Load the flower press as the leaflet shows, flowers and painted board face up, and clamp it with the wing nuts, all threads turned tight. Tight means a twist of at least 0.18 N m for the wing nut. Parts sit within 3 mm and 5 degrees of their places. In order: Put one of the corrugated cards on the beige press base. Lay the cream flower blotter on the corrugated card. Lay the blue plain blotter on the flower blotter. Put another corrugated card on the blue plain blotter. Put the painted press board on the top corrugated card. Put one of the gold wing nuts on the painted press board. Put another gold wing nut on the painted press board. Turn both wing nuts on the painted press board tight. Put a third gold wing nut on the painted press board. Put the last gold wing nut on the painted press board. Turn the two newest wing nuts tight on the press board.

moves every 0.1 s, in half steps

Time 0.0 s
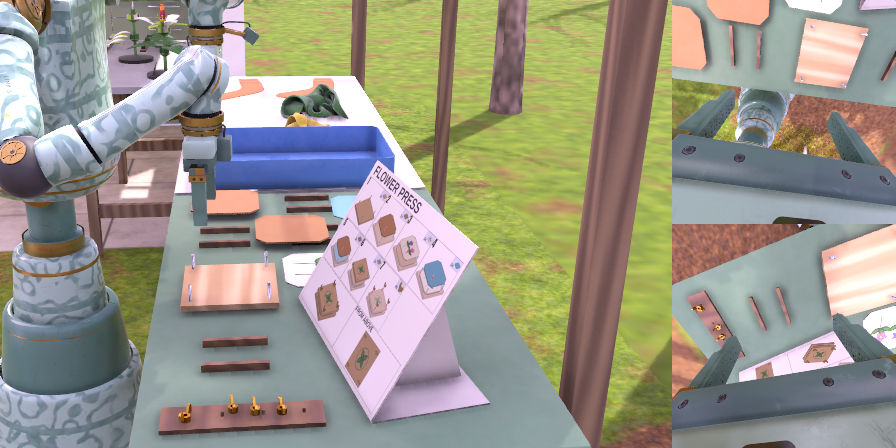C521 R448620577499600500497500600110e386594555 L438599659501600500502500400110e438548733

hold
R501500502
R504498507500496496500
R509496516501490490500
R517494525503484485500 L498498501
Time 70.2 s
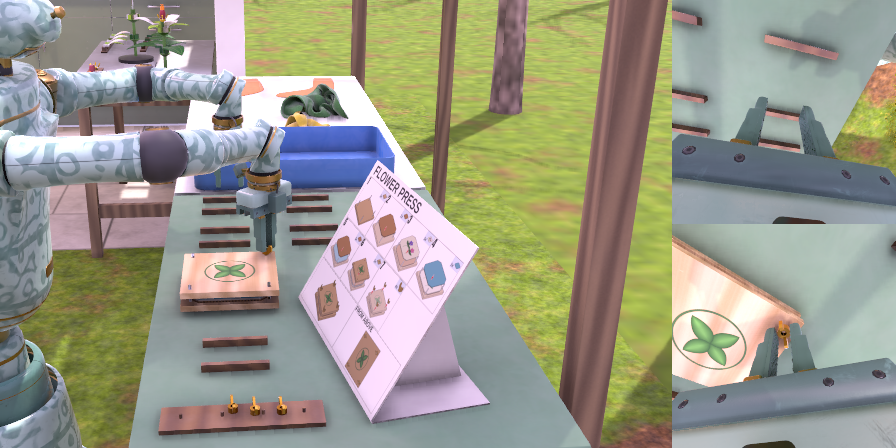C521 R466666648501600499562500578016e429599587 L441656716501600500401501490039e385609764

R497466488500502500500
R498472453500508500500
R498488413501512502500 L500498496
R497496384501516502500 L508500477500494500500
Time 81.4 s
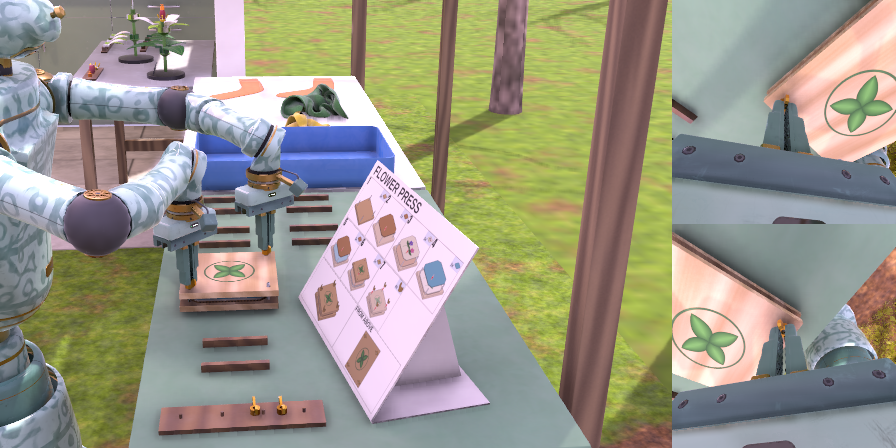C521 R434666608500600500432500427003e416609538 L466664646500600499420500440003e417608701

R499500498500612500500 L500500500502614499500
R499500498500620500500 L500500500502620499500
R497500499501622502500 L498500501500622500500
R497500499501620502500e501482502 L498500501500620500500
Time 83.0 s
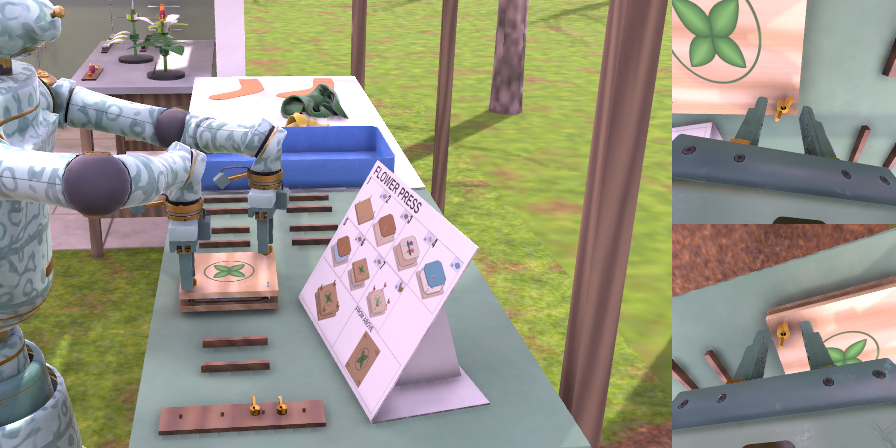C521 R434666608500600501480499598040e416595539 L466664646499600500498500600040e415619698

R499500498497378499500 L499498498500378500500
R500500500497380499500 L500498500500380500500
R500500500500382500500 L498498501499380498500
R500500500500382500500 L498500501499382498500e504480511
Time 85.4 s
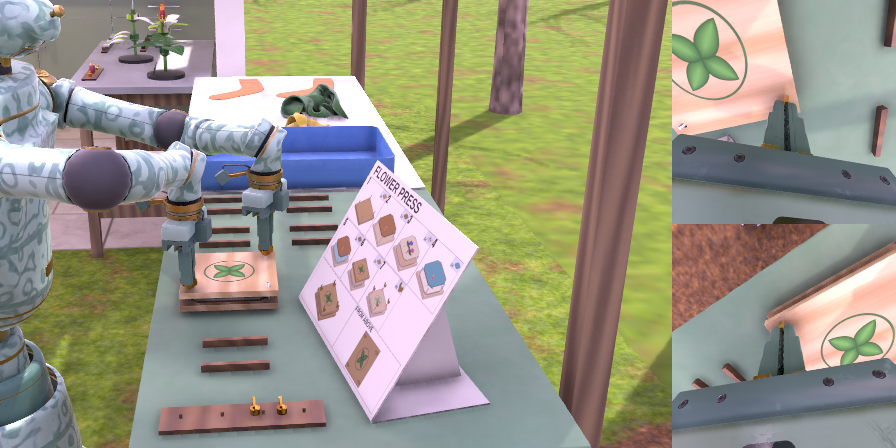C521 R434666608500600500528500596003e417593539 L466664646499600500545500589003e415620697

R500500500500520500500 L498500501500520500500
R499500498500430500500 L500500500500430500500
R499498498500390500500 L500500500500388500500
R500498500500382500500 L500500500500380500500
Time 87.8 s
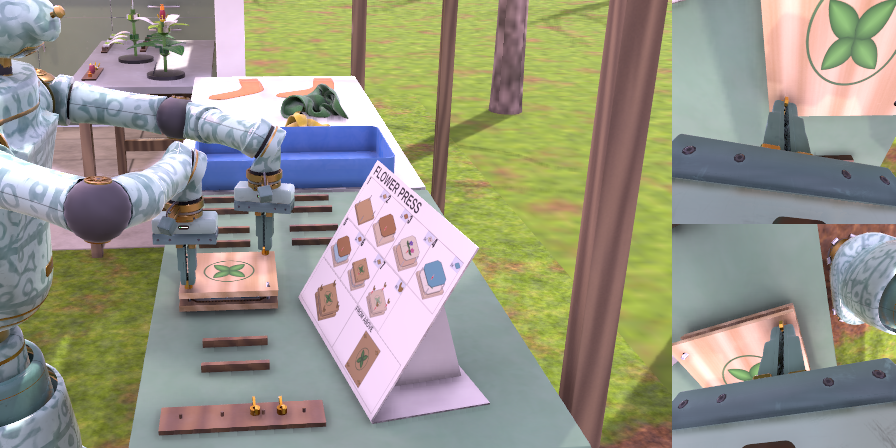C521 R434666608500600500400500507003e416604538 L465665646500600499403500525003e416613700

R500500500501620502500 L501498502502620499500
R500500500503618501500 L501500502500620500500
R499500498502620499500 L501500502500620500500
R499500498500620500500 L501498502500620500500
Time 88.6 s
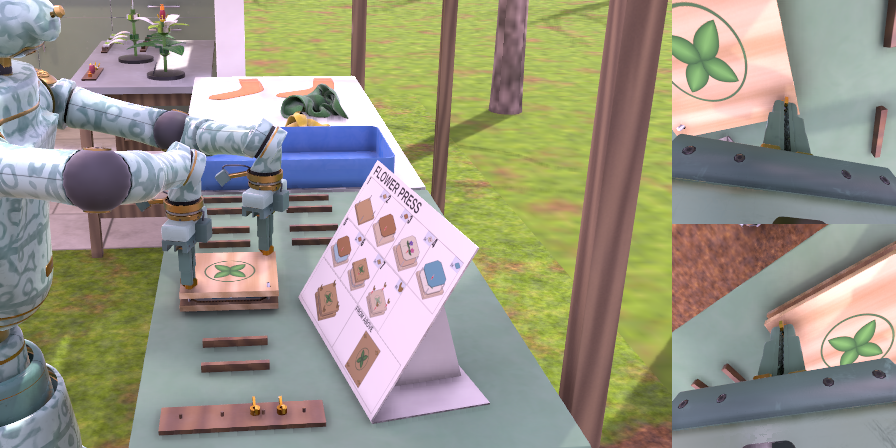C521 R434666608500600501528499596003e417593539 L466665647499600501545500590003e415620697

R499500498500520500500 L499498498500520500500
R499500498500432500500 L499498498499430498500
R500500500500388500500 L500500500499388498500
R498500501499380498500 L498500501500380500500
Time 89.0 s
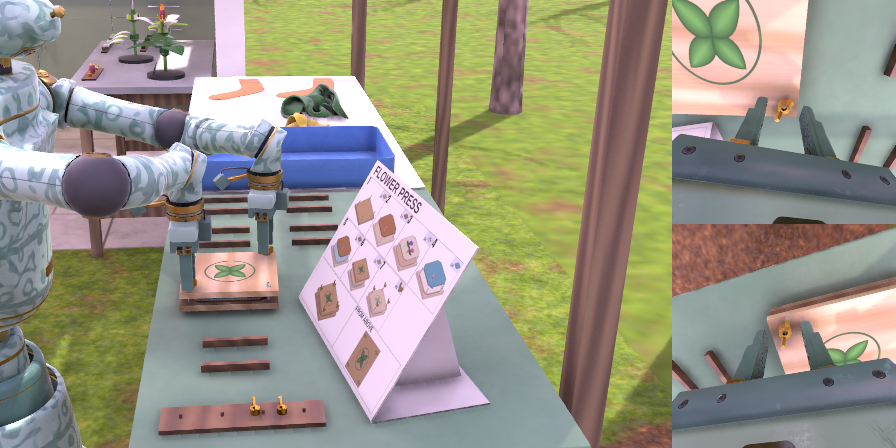C521 R434667608500600501480499598040e416595539 L466665646500600500498500600040e415619698

R498498501499378498500 L498498501500380500500
R499498498497380499500 L498498501500380500500e506478510
R500498500497382499500 L500498500500380500500
R500500500500380500500 L500498500500378500500
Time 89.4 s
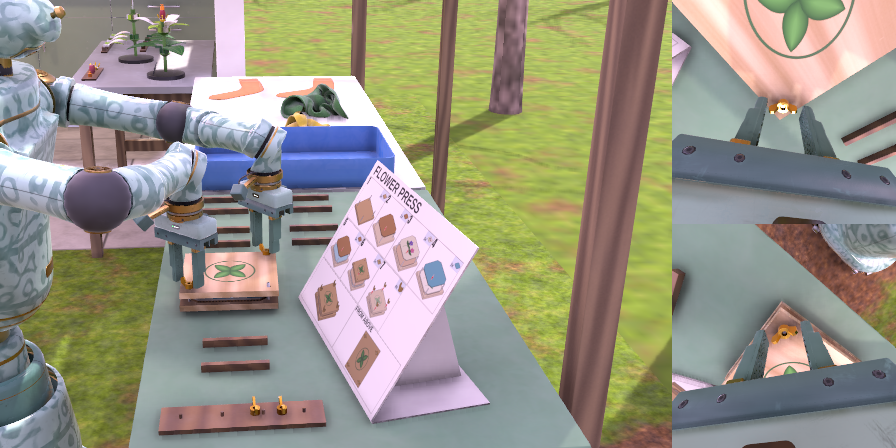C521 R434666608499600500411500546040e416600538 L466665646500600500420500560040e416615699

R498500501500378500500 L499498498499380498500
R497500499499380498500 L497498499499382498500
R498498501499380498500 L498498501498380501500
R500498500499382498500 L498500501498382501500
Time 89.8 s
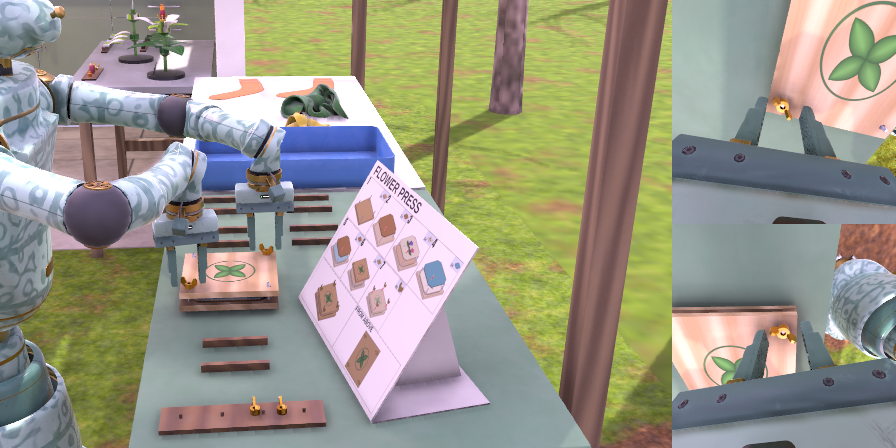C521 R434666608500600500409500459040e416606538 L466665646501600499403500476040e416612701

R500500500499380498500 L500498500500380500500
R499500498497398499460 L500498500500396500460
R497500499500480500500 L500498500500480500500
R498500501500568500500 L498500501500570500500
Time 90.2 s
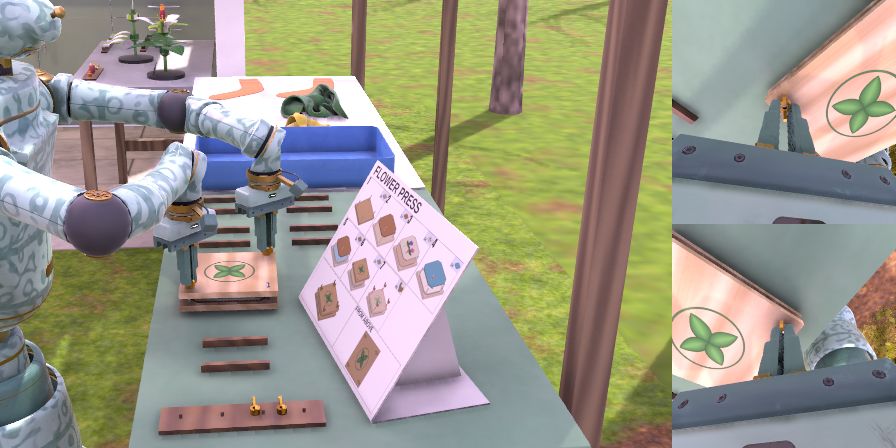C521 R434666608500600500432500427003e416609538 L466665646501600500420500440003e416609701

R497500499500614500500 L498500501500612500500
R497500499501622502500 L498500501500620500500
R498500501501622502500 L497500499500622500500
R500500500500620500500 L497500499500622500500e498512497
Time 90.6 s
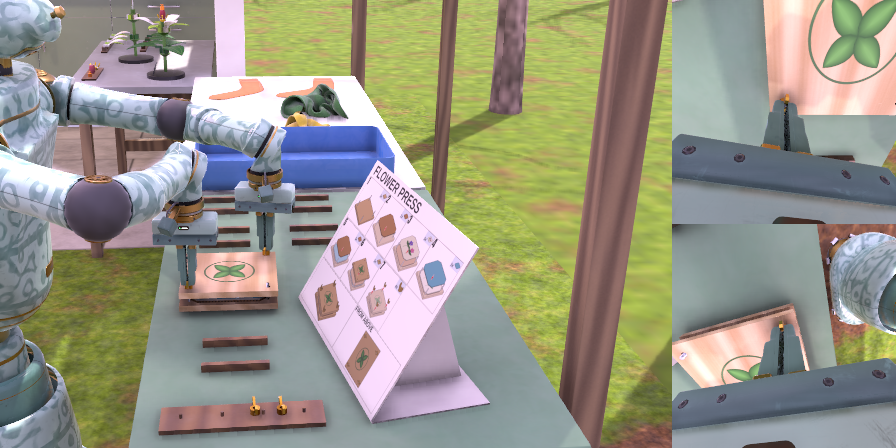C521 R434667607499600500400499507003e416604538 L466665646500600499403501525003e416614700

R500500500502620499500 L497500499500622500500
R500500500502620499500 L496500500501620502500
R500500500502622499500e500484500 L497500499503620501500
R500500500503620501500 L497500499500620500500
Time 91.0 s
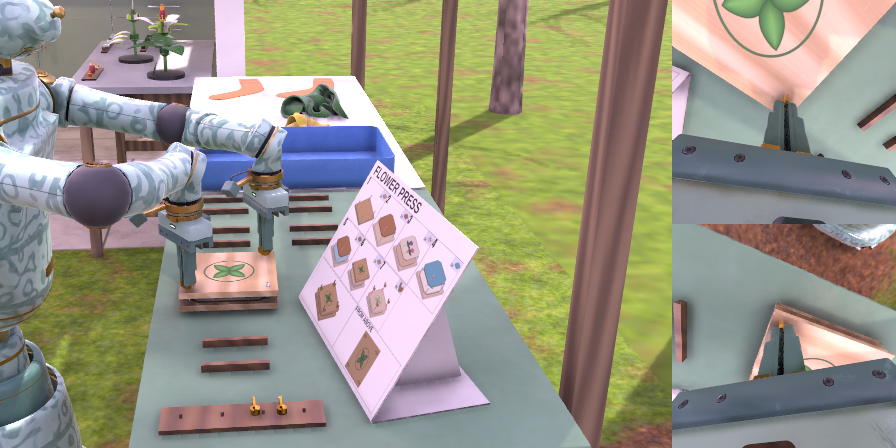C521 R434667608499600500443500582003e416599538 L466665646499600500459500591003e415617699

R500500500503618501500 L497500499500620500500
R500500500500622500500 L497500499500622500500
R500500500500620500500 L497500499500618500500
R502500499500604500537 L497500499500604500537
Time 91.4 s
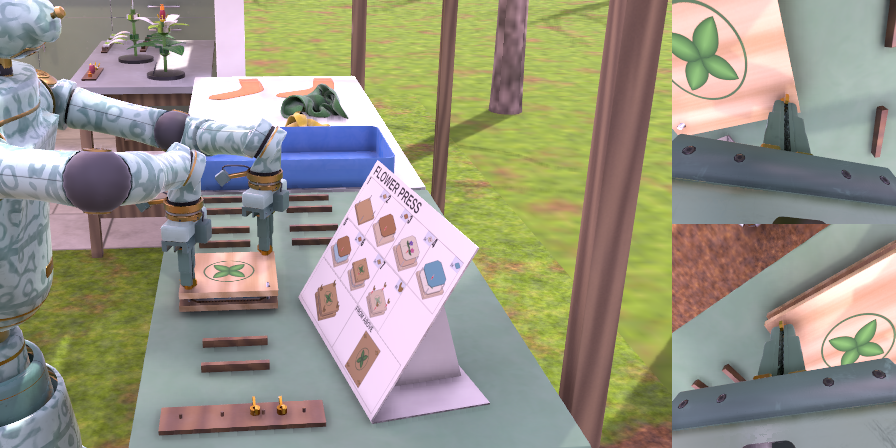C521 R434667608500600501528499596003e417594539 L466665646500600500544500590003e415620697

R502500499500520500500 L498500501500522500500
R500500500500430500500 L500500500500432500500
R498498501500388500500 L499498498500388500500
R497498499499382498500 L499498498500380500500
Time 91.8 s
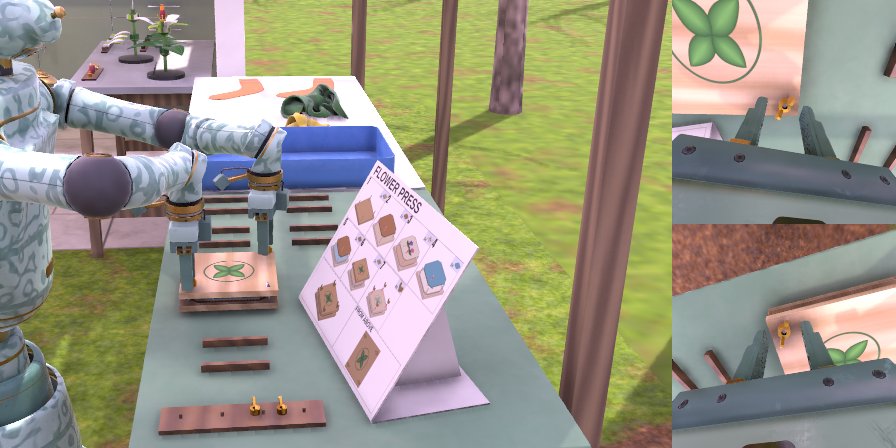C521 R434667608499600501480499598040e417595539 L466665646500600500498500600040e415619698

R500500500499380498500 L498498501500380500500
R500500500500380500500 L498498501500380500500
R500498500500378500500 L500498500499378498500
R497498499499380498500 L500498500499378498500e502478508
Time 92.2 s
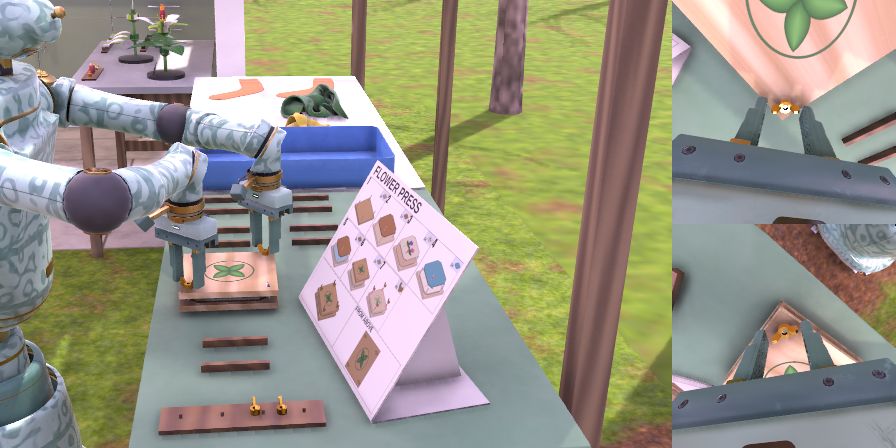C521 R434667608499600501411499546040e416601538 L466665646500600500421501561040e416617699

R497500499499380498500 L498498501500380500500
R500500500499380498500 L498498501500380500500
R500500500499380498500 L500500500498380501500
R500500500499378498500 L500498500498380501500
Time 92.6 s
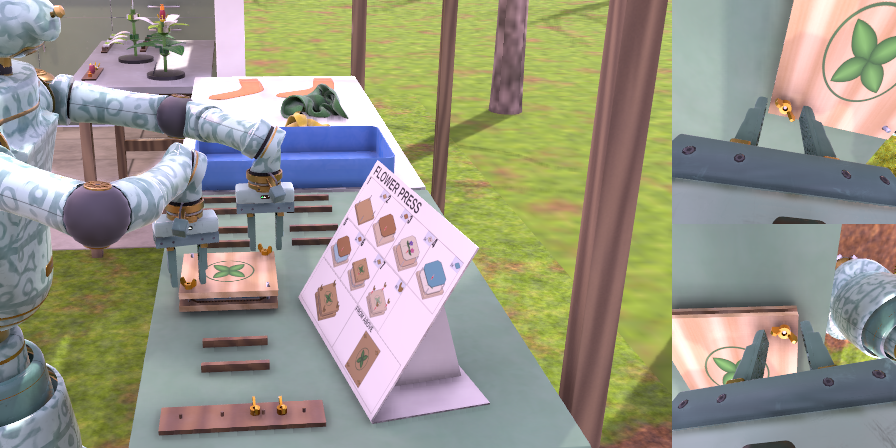C521 R434667607500600500409500459040e416606538 L466665646500600499403500476040e416612700

R498500501497380499500 L498498501500380500500
R498498501497396499460 L498498501500394500460
R500498500500482500500 L498498501500482500500
R500500500502570499500 L500498500500570500500
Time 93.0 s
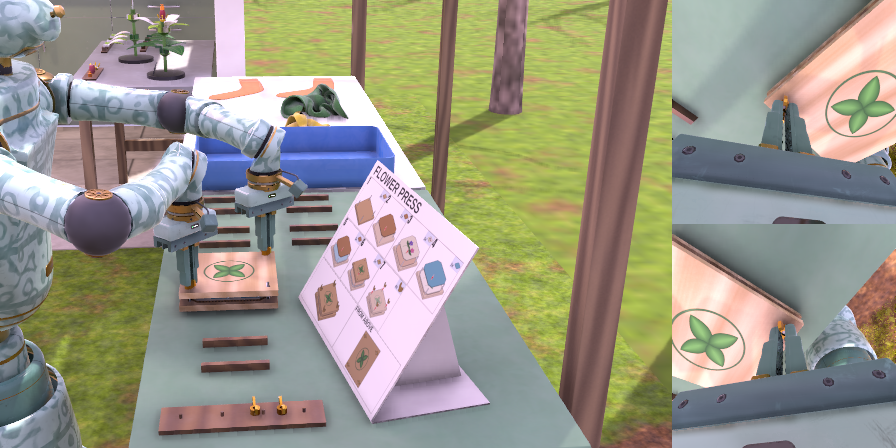C521 R434667608500600500431500427003e416609538 L466665646501600500419500441003e416610701

R497500499500612500500 L500500500500612500500
R497500499501620502500 L500500500500620500500
R497500499501620502500 L500500500500622500500e499512498
R497500499500620500500 L498500501500620500500
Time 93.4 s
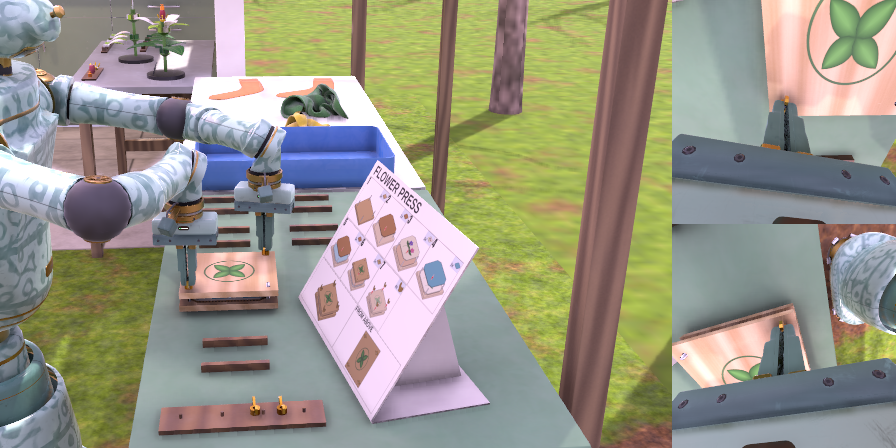C521 R434667608500600500400500507003e416604538 L466665646500600499403500525003e416613700

R498500501500622500500 L498500501500620500500
R500500500501620502500 L500500500500620500500
R500500500503620501500 L500500500500620500500
R500500500502620499500 L500500500500620500500
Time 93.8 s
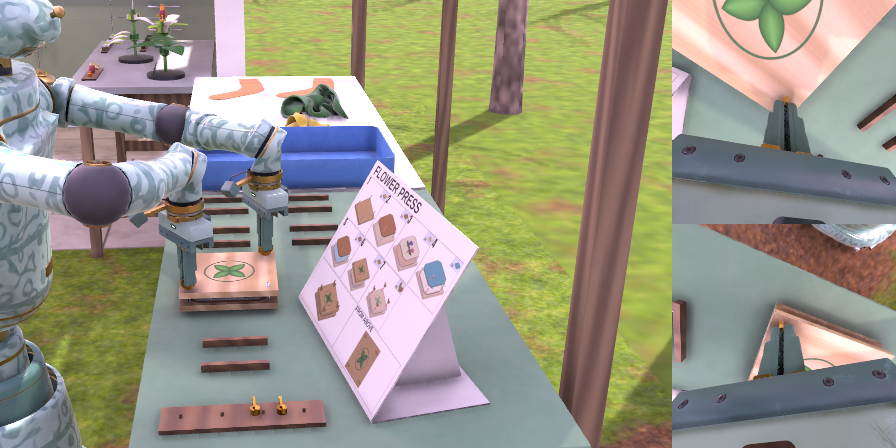C521 R434667608499600500444499583003e417598538 L465665646499600500459500591003e415617699

R500500500500618500500e500482504 L500500500500620500500
R500500500500618500500 L500500500500620500500
R500500500502620499500 L500500500500620500500
R502500499502614499500 L500500500500612500500
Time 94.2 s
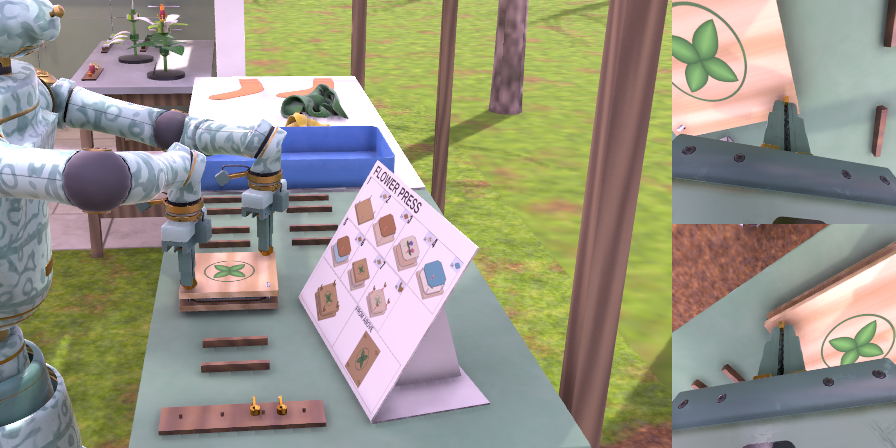C521 R434667608500600501528499596003e417594539 L466665646500600501545500589003e414620697

R501500497500570500500 L500500500500570500500
R501500497500526500500
hold
L499500498500500500500
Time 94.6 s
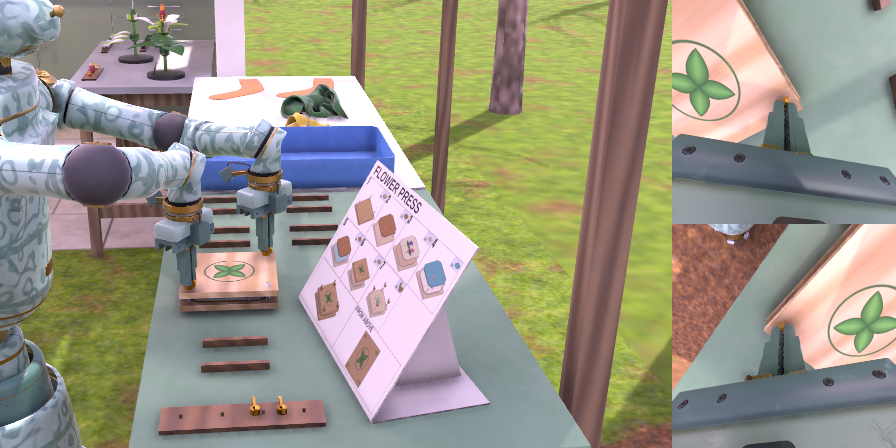C521 R434667608500600501548499588003e417592540 L466665647500600501563500578003e414621696

R501500497500490500537 L499500498500492500537
R501500497500448500500 L499500498500450500500
R500500500500404500500 L500500500500406500500
R498498501500384500500 L498498501499384498500
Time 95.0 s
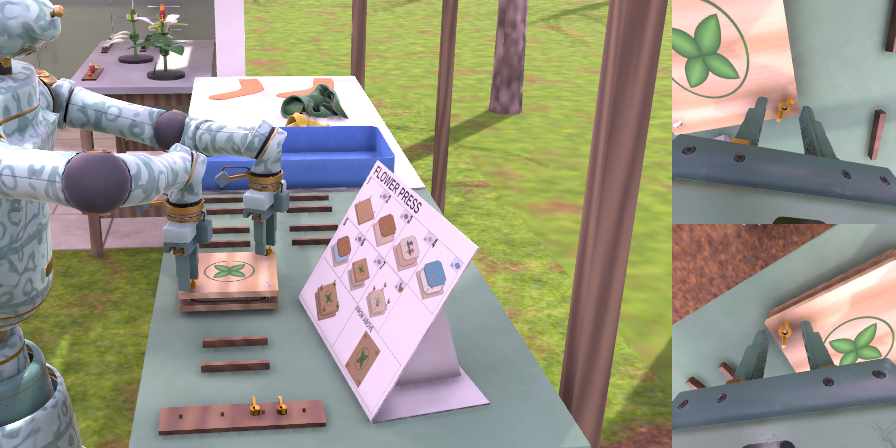C521 R434667607500600501502499600040e416594539 L466665646499600500520500598040e415620697

R498498501499380498500 L498498501499380498500
R498498501499380498500 L500498500500380500500
R497500499499380498500 L500498500500380500500
R499500498497380499500 L500498500500380500500e503480510
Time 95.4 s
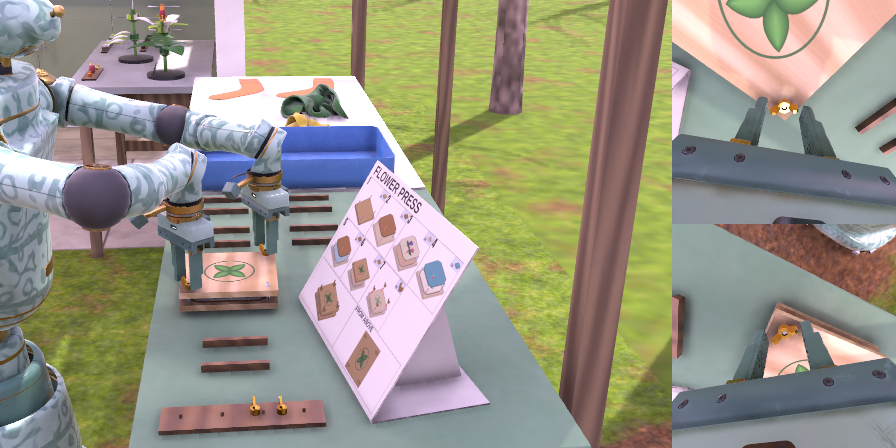C521 R434667607500600501423499564040e416599538 L466665646500600500436500577040e415617698

R500498500497380499500 L498498501499378498500
R500498500500380500500 L498498501499380498500
R498500501500380500500 L499498498498380501500
R498500501499380498500 L499498498498380501500
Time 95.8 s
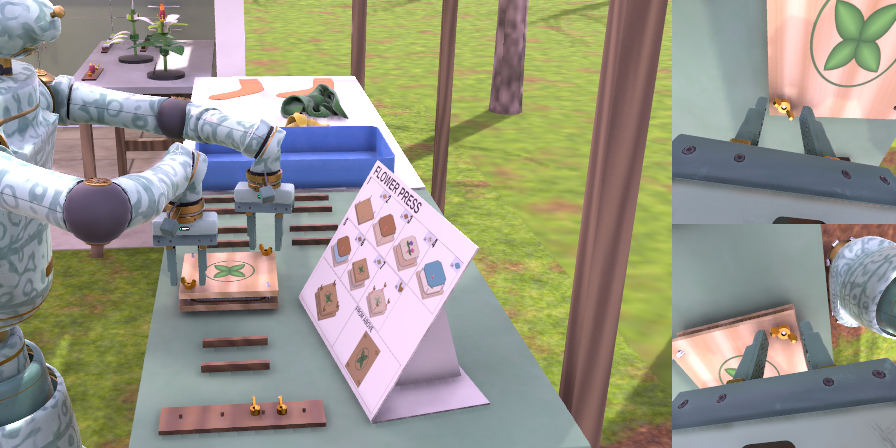C521 R434667608499600500402499481040e416605538 L466665646501600500400501498040e416613700

R500500500499380498500 L498500501500380500500
R499500498499380498500 L499500503500380500500
R499500498499396498460 L500498500500396500460
R498500501500480500500 L500498500500480500500
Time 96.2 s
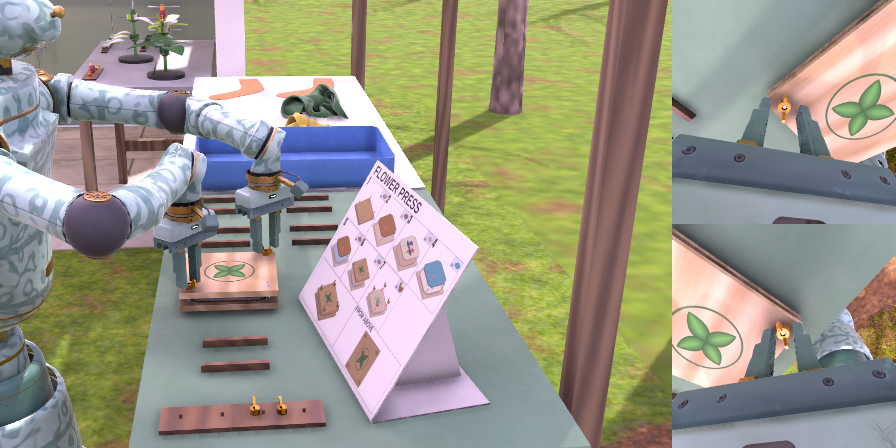C521 R434667607500600500443500418008e416610537 L466665646501600500429501430016e416610700

R498498501500570500500 L497498499500570500500
R498500501500612500500 L499500503500612500500e498512501
R498500501500620500500 L499500503500620500500
R498500501501620502500 L499500503500622500500
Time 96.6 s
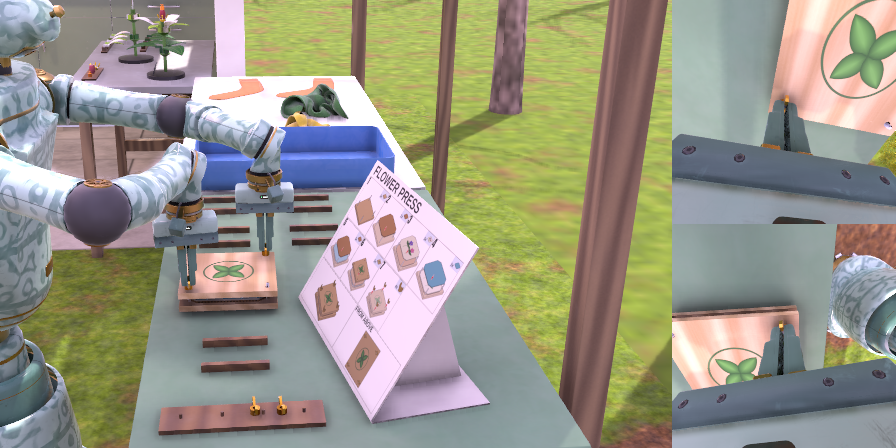C521 R434667607500600499401500485003e416605538 L466665646500600499400501503003e416612700

R498500501501620502500 L498500501500620500500
R500500500502620499500 L498500501500620500500
R500500500502620499500 L498500501500620500500
R500500500503618501500 L498500501502620499500
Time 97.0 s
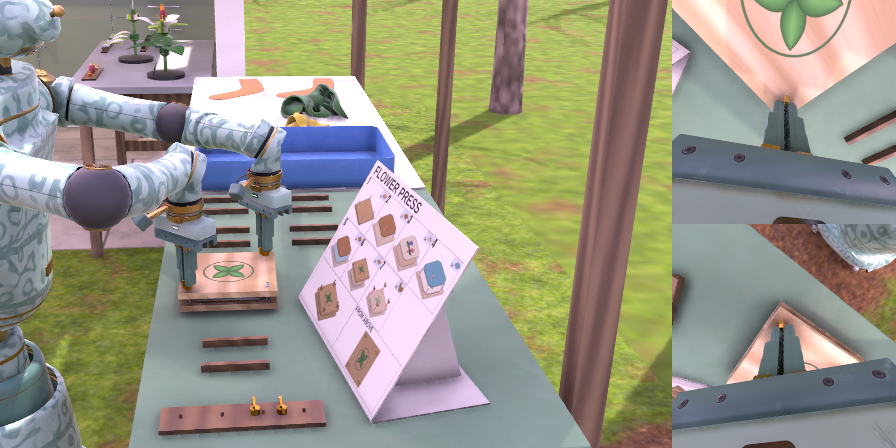C521 R434667607499600500427500568003e416600538 L466665646500600499440500580003e415616699

R501500502503620501500e499484498 L498500501502620499500
R501500502500620500500 L500500500500618500500
R501500502500622500500 L500500500500622500500
R501500502502618499500 L500500500500620500500
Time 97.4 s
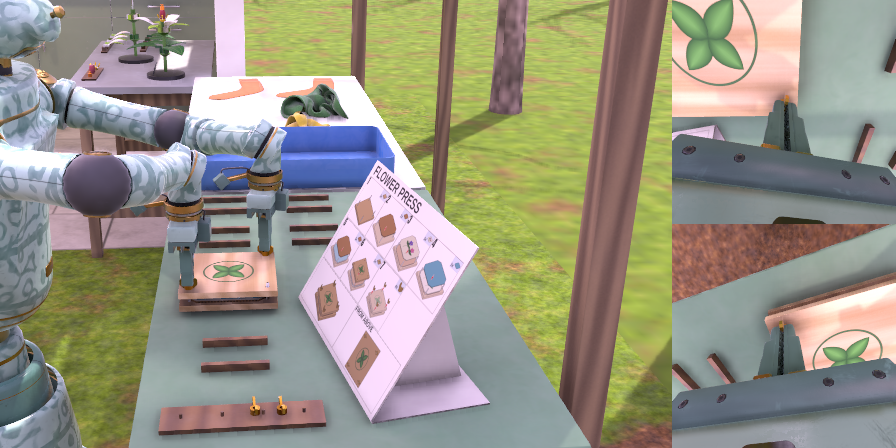C521 R433667608499600500507500600003e417595539 L466665646500600500525500597003e415620698

R500500500502604499537 L500500500500604500537
R502500499500520500500 L500500500500520500500
R500500500500430500500 L500500500500430500500
R500498500500388500500 L498498501500388500500
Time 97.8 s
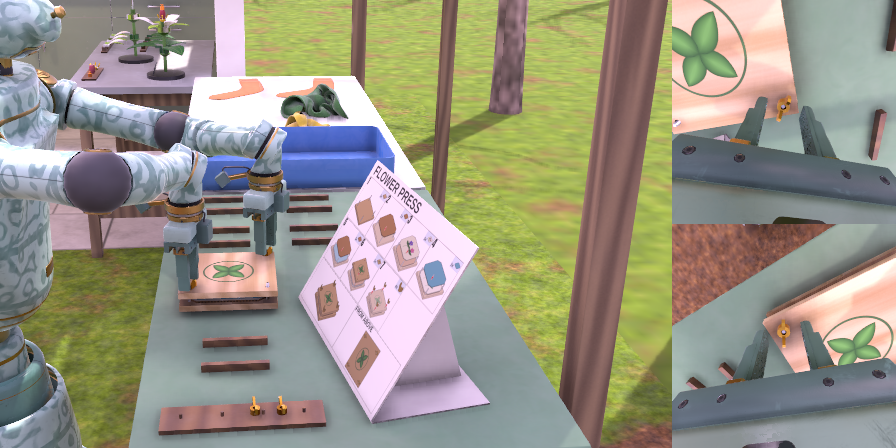C521 R434667608499600501503499600040e417594539 L466665646500600500521500598040e415620697

R498498501499380498500 L497498499500378500500
R498500501499380498500 L498498501500380500500
R499500498499380498500 L500500500500380500500
R499500498500380500500 L500498500500380500500e504478507
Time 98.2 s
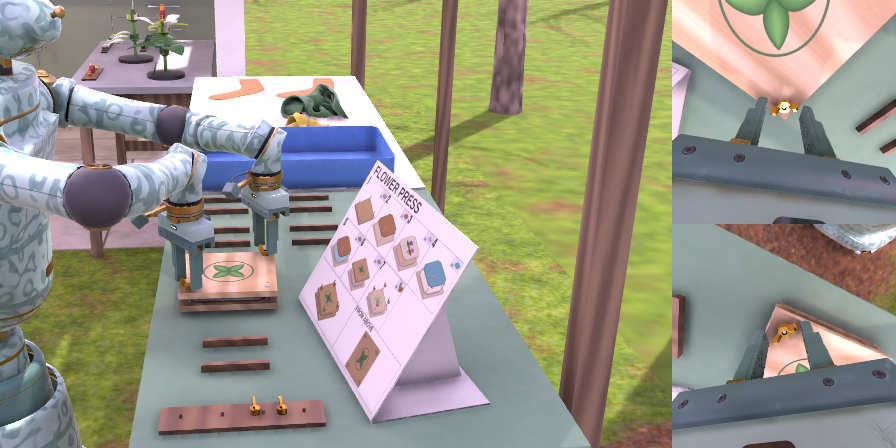C521 R434667607500600500424499565040e416599538 L466665646500600500436500577040e415618699

R498498501500380500500 L498498501500380500500
R498498501499380498500 L498498501499380498500
R500500500499380498500 L500498500499380498500
R499500498499380498500 L500498500500380500500
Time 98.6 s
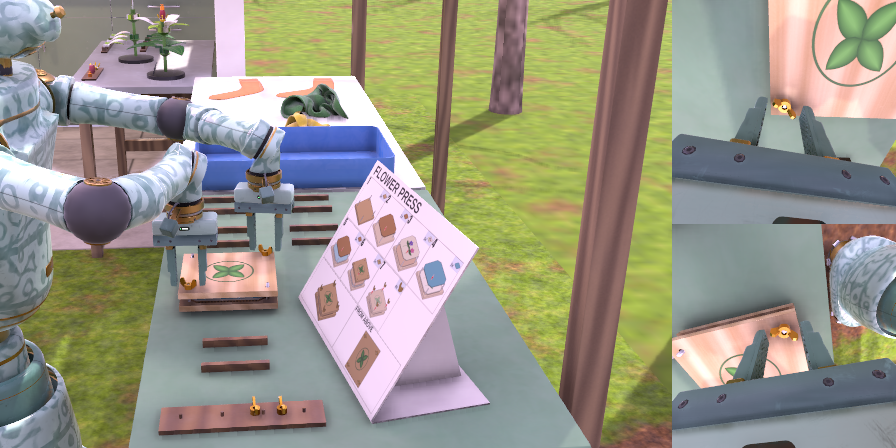C521 R434667608499600500402499480040e416605538 L466665646501600500400501498040e416613700

R499500498499380498500 L498500501498380501500
R500500500499380498500 L497498499498380501500
R498500501497396499460 L498498501500396500460
R498500501500480500500 L500498500500480500500
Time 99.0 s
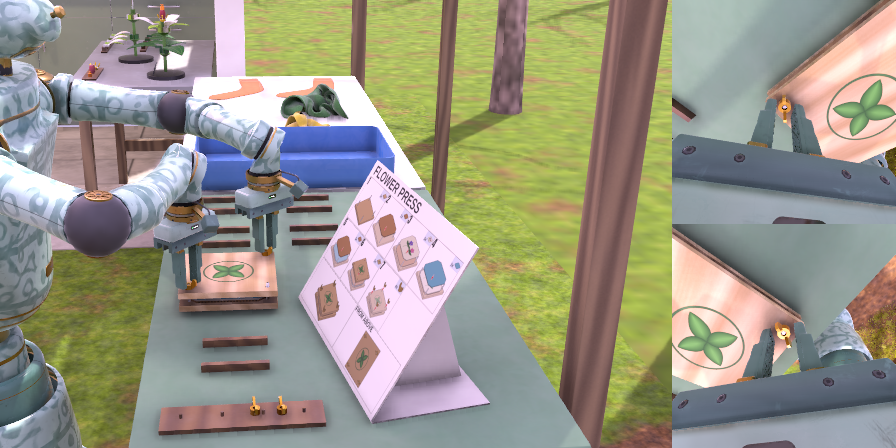C521 R434667608500600499443500418014e416610538 L466665646501600500429501430005e416610701

R498498501500570500500 L500498500500570500500
R499500498500614500500 L498500501500612500500
R499500498500620500500 L498498501500620500500
R500500500500620500500 L498498501500620500500e498512497
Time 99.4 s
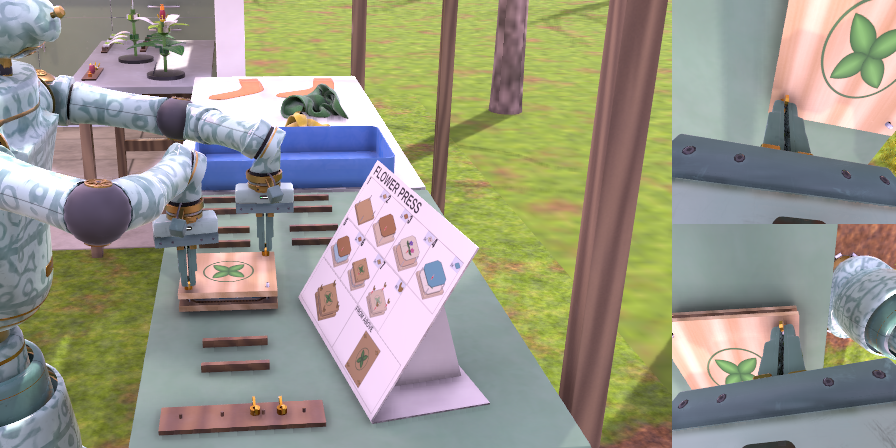C521 R434667607500600499401500484003e416605538 L466665646500600499400500502003e416613700

R500500500501620502500e501482502 L500498500500620500500
R500500500503622501500 L500500500502620499500
R500500500502620499500 L500500500502618499500
R500500500502618499500 L497500499500620500500
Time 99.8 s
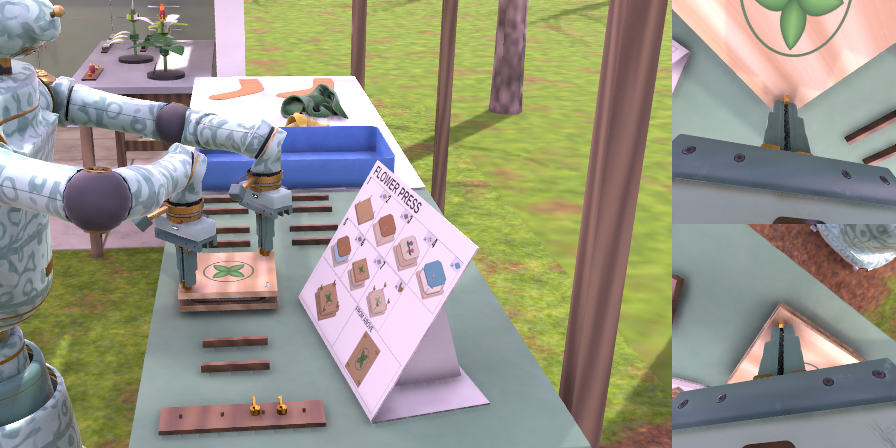C521 R434667608499600500426500567003e416601538 L466665646500600499439500579003e415616699

R500500500502618499500 L498500501500620500500
R500500500500622500500 L498500501500622500500
R500500500500620500500 L498498501500620500500
R502500499502620499500 L498498501502620499500
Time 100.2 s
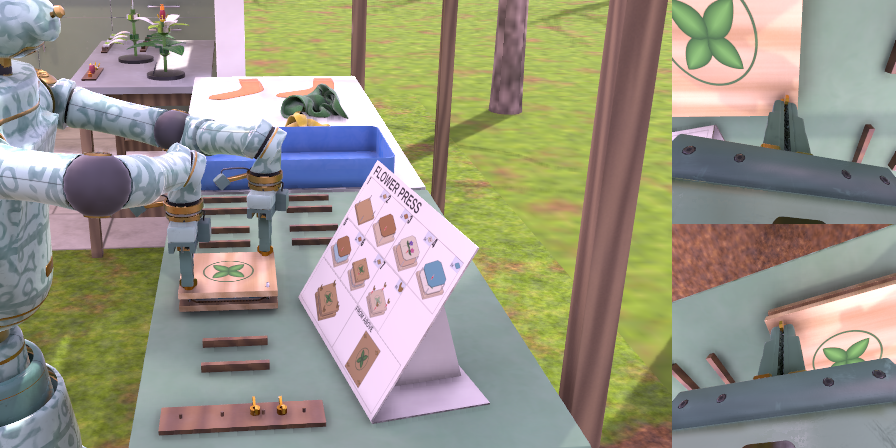C521 R433667608500600500507500600003e417595539 L466665646500600500525500597003e415620698

R502500499502606499537 L500498500502604499537
R502500499500522500500 L500500500500520500500
R498500501500430500500 L499500498500432500500
R498498501500388500500 L500498500500390500500
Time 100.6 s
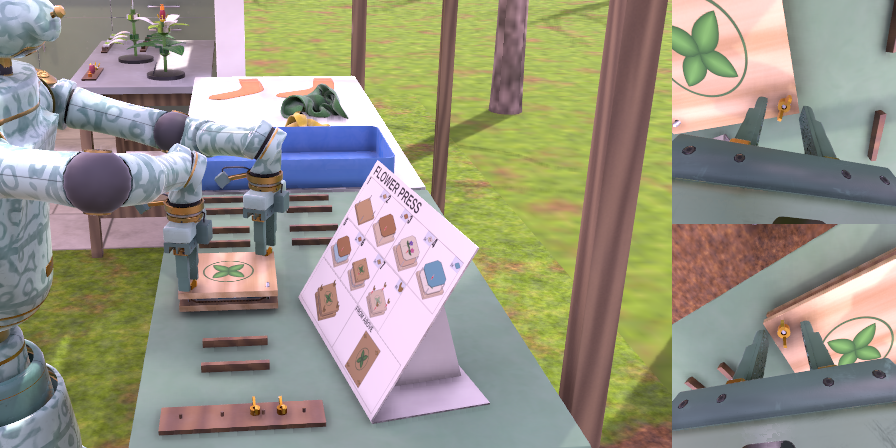C521 R434667608500600501502499600040e417594539 L466665646500600500521500598040e414621697

R497498499499382498500 L497498499500380500500
R500500500499380498500 L498498501500378500500
R500500500500378500500 L500498500499378498500
R500498500498380501500 L500498500499380498500e504478511
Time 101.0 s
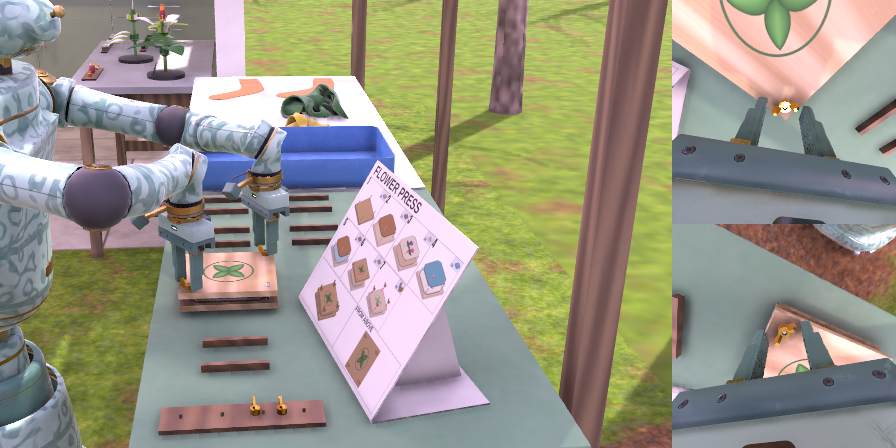C521 R434667608499600501424499565040e416600538 L466665646500600500436500577040e415618699

R497498499499380498500 L498498501500380500500
R498500501499380498500 L498498501498380501500
R499500498499380498500 L499500498498380501500
R500500500499378498500 L500500500500378500500
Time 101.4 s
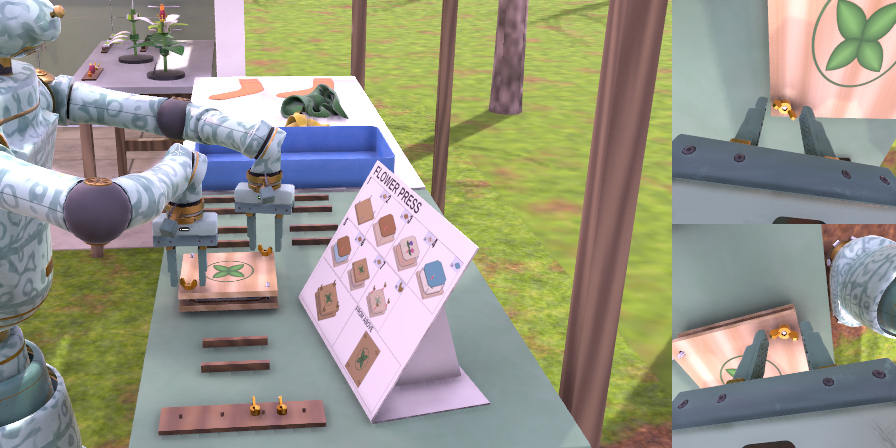C521 R434667607500600500402500480040e416605538 L466665646500600499400500498040e416614700

R498498501499378498500 L498498501500378500500
R498498501497380499500 L498498501500380500500
R500500500497390499500 L500498500500390500500
R500500500500432500500 L500498500500432500500
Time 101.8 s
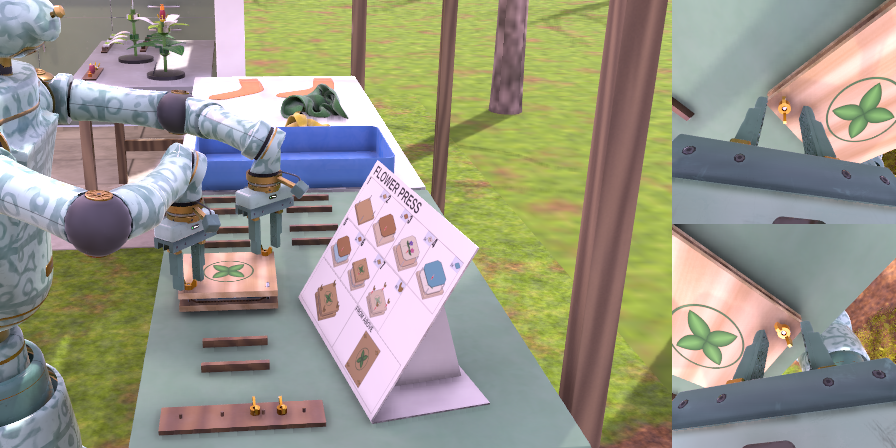C521 R434667608500600499449499414040e416610538 L466665646501600500434501425040e416610700

hold
R497500499500496500500 L498498501500496500500
hold
hold
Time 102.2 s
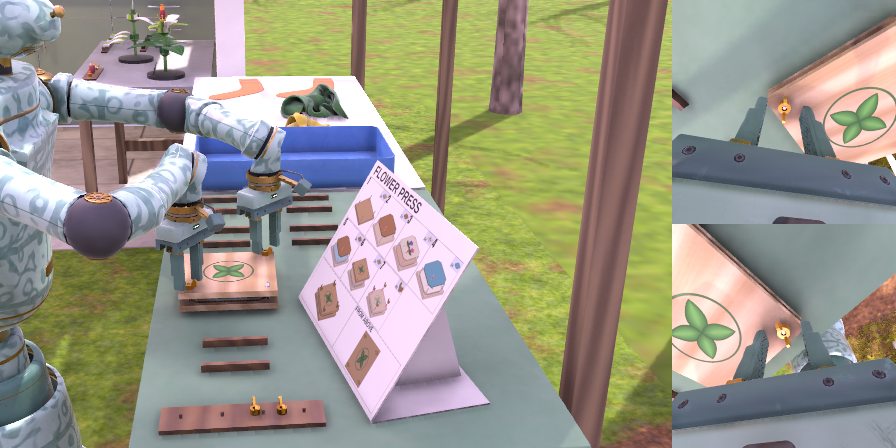C521 R434667608500600499453499412040e416610538 L466665646501600500438501422040e416609700

R500498500500502500460 L498500501500502500460
hold
hold
hold
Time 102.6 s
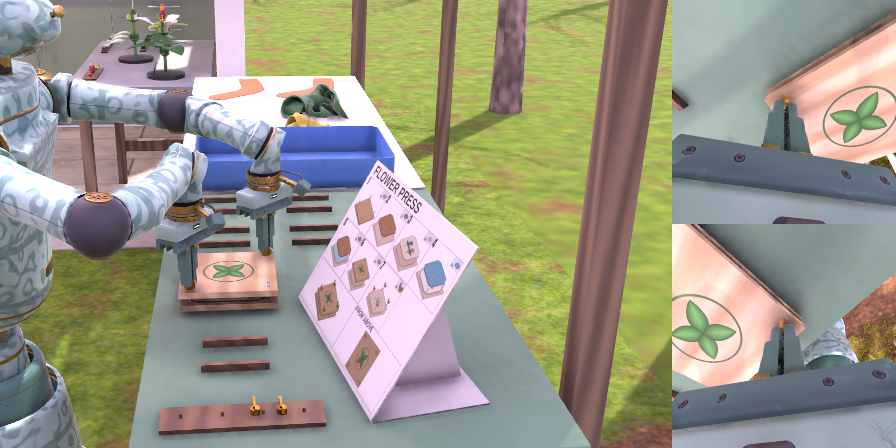C521 R434667608500600500452500412003e416610538 L466665646501600500437500422003e416609700

R497500499500506500500 L500498500500506500500
R497500499500536500500 L500498500500540500500
R497500499500570500500 L500498500500578500500
R497500499500590500500 L500498500500596500500
